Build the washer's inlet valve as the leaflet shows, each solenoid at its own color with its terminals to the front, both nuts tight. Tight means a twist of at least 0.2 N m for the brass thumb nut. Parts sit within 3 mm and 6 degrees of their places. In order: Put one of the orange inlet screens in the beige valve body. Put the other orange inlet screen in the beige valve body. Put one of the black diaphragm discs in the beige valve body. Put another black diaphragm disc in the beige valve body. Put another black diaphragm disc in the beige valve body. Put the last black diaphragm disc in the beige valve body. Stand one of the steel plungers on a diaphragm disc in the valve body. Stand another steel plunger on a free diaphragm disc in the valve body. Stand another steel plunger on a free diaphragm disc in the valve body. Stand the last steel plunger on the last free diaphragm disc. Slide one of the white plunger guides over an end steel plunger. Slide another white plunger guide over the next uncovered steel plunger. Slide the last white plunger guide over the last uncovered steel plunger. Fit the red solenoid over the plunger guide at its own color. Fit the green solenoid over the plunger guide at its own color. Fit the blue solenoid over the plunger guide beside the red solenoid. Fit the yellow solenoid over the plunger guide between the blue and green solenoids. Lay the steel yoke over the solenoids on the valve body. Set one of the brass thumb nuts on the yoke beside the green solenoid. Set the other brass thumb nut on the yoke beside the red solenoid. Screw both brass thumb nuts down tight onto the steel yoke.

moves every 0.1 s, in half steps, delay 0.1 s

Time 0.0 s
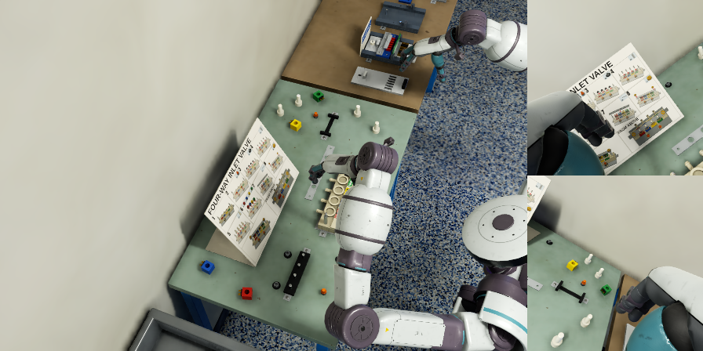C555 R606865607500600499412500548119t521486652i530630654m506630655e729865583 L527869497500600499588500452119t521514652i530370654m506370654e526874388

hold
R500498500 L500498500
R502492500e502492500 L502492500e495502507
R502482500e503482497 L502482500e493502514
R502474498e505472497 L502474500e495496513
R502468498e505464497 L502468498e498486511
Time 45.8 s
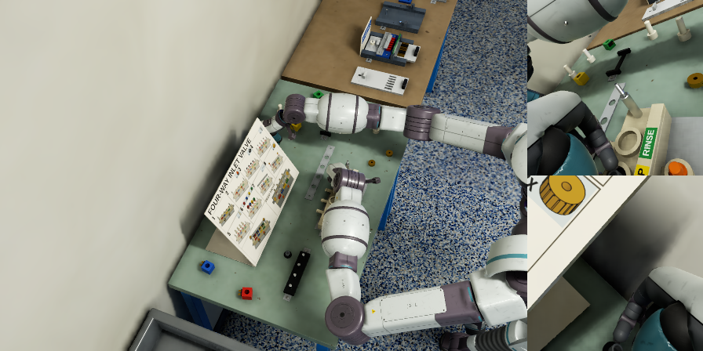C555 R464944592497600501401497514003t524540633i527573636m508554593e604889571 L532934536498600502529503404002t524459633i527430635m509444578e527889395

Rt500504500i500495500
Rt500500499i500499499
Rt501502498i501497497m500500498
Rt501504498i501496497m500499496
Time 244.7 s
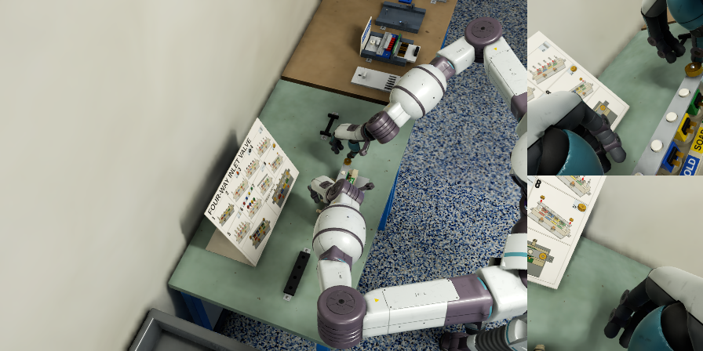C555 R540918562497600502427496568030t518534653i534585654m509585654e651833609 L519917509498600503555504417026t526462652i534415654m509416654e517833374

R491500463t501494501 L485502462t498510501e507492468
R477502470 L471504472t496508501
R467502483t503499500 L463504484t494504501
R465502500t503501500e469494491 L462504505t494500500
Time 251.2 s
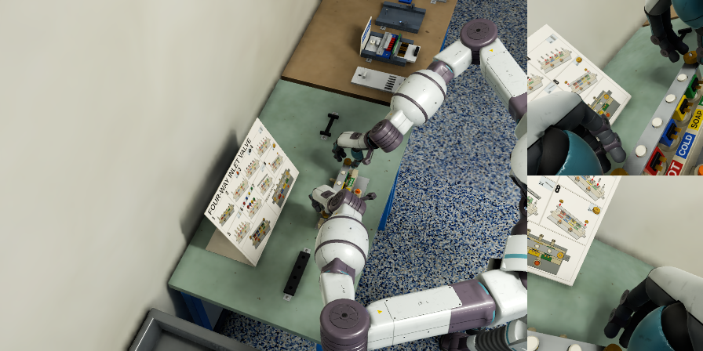C555 R541919555498600503426496568032t521532653i534585654m509585654e647833608 L518918502498600503556504417032t521469653i534415654m509416654e518832368

R500502500 L500502502
hold
hold
hold
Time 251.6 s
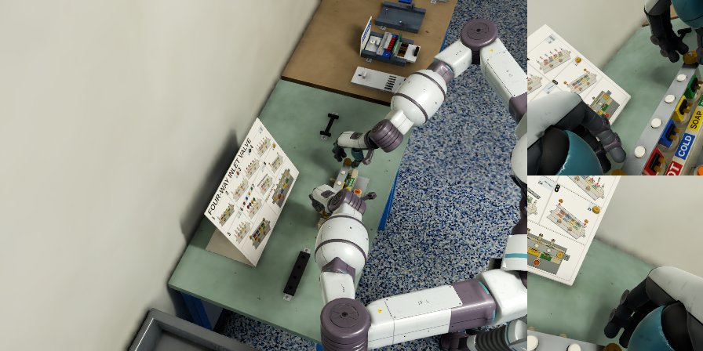C555 R541919555498600503426496568032t521532653i534585654m509585654e647833608 L518918502498600503556504417032t521469653i534415654m509416654e518832368

R502498502500480500500t500501500 L500500500500484500500t500499500i500499500
R503498503500456500500t500504500i499498500m500498500 L500500498500466500500t500496499i499500500m500501500
R503498505500430500500t500501500i500499500m500499500e573492516 L502500500500450500500t500499500i500500501e493516532
R503500503500416500500t500502500i500499500m500499500 L502498502500438500500t500498500
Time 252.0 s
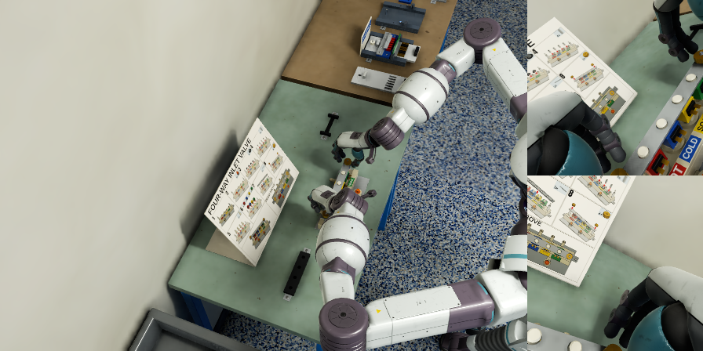C555 R541919555498600503414497551029t521534653i533584654m509584654e655833610 L518918502498600503568504427030t522467653i533415654m509416654e518835371

R502498502498416500500t500498500 L503498503498438500500t500495499i500502499m500502499
R502500500498426500500e544482504 L500500502498446500500t500501500i500502499m500500501e491510558
R498496500498434500500 L498502500498452500500i500501500m500499500
R498498500498440500500e508466498 L498500500500456500500
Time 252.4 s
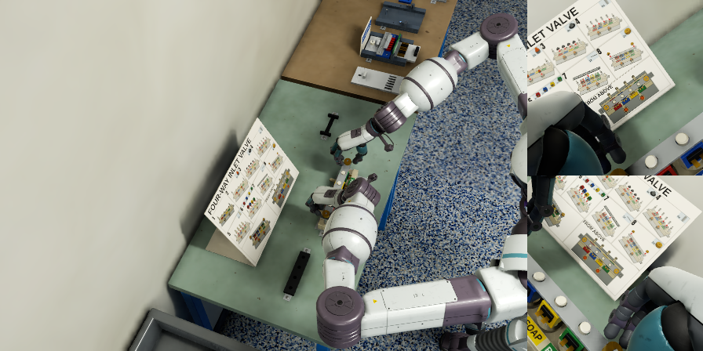C555 R541919555497600501400497497030t521533653i534583654m509583654e664829611 L518918502497600502591503460028t522465653i534417654m509417654e516837381

R498498500498446500500 L500502500498460500500
R498498502498450500500 L500500502498464502500e497504548
R498500502498452498500 L502502502498464500500
R498500502500452498500e497528503 L500500502498464500500
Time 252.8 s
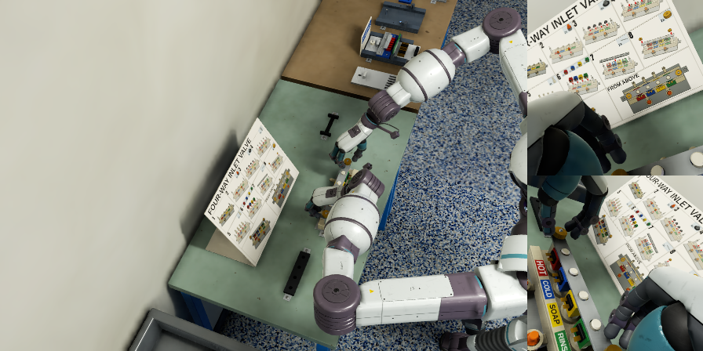C555 R541918555496600499408497460031t521532653i534583654m509583654e663825610 L518918502497600501599504487030t521467653i534417655m509416654e515839390

R498500500500448500500e495558503 L500502502498462500500
R498502502498444498500e490564502 L500500502498460500500
R498500502498442498500 L500500502500458500500
R498500500498444500500t500503500i500497500m500497500 L500502502500458500500t500497500i500504500m500503500e502506545
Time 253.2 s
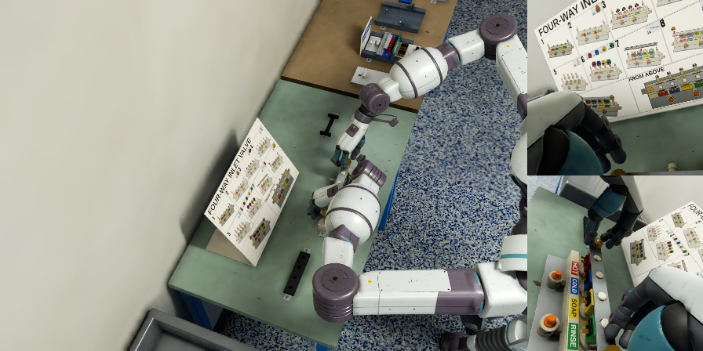C555 R541918555497600498430496429031t521532653i534583654m509583654e661836611 L518918502497600500599503515030t521467653i534417655m509416654e515842398

R498502498500446500500t500505500i500496500m500496500 L500506500498460500500t500495500i500505500m500504500e502498545
R498502498500458500500i500496500m500496500 L500502500498470500500i500505500
Rt500504500i500495500m500496500 L500502500t500501500i500505500m500504500
R500502500502498498500t500499500i500495500m500496500 L498502500500500500500i500505500m500504501
